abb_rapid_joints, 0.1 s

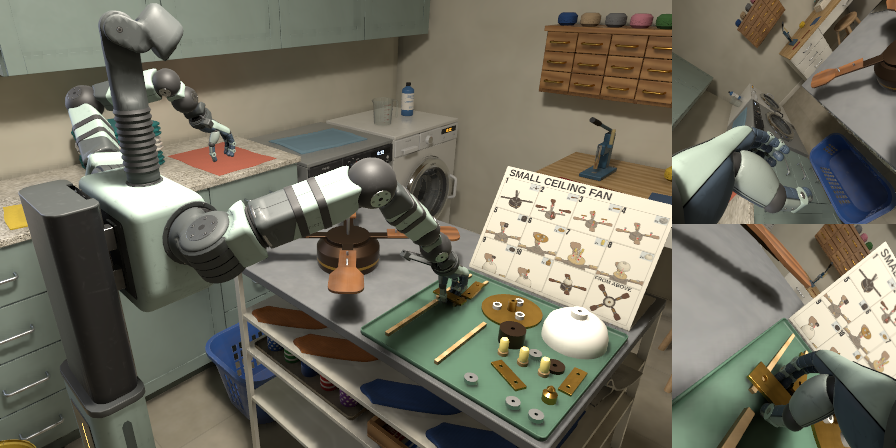R joints 117 30 11 79 6 -2 -31, 627 -344 19, 0 0 -100, 100 0 0, 29, tips 13 18 105, 20 60 105, 6 61 105, -8 34 55. L joints 170 62 44 123 79 -9 -28, 426 330 283, 0 0 -100, -99 -17 0, 48, tips 13 -9 104, 17 -70 106, 4 -70 105, -10 -71 103. Torso joints 728. Base. Camera -314 -928 712, 62 66 -42, 72 -69 -1
T_ROB_R: MoveAbsJ [116.7,29.6,10.9,78.5,5.7,-2.2,-31.0], vmax, fine, tool0;
T_ROB_R: g_MoveTo 29.5;
T_ROB_R: Set_thumb [12.7,18.2,104.6];
T_ROB_R: Set_index [19.9,59.7,105.3];
T_ROB_R: Set_middle [5.7,60.7,104.8];
T_ROB_R: Set_ring [-8.2,33.9,55.3];
T_ROB_L: MoveAbsJ [170.1,62.0,43.6,123.3,78.8,-8.6,-28.1], vmax, fine, tool0;
T_ROB_L: g_MoveTo 48.0;
T_ROB_L: Set_thumb [12.7,-9.1,104.3];
T_ROB_L: Set_index [17.3,-69.9,105.6];
T_ROB_L: Set_middle [3.5,-69.5,105.2];
T_ROB_L: Set_ring [-10.5,-70.6,102.6];
Set_torso [727.7];
Set_base [0.0,0.0,0.0];

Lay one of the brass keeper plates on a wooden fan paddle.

T_ROB_R: MoveAbsJ [116.6,29.6,10.9,78.5,5.7,-2.1,-31.0], vmax, fine, tool0;
T_ROB_R: g_MoveTo 25.3;
T_ROB_R: Set_thumb [12.7,21.7,104.6];
T_ROB_R: Set_index [19.9,56.2,105.3];
T_ROB_R: Set_middle [5.7,58.2,104.9];
T_ROB_R: Set_ring [-8.2,33.4,55.0];
T_ROB_L: g_MoveTo 48.2;
T_ROB_L: Set_thumb [12.6,-8.8,104.1];
T_ROB_L: Set_index [17.9,-70.3,104.8];
T_ROB_L: Set_middle [3.3,-70.0,105.7];
T_ROB_L: Set_ring [-10.4,-70.7,102.6];
Set_base [-0.1,0.1,0.0];
